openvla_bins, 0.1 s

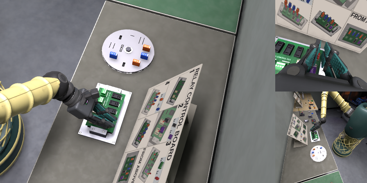R -102 101 1333, 67 53 52, -26 83 -49, 13. Camera 1296, 8 -49 -87

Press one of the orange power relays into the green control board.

130 121 126 128 128 128 30
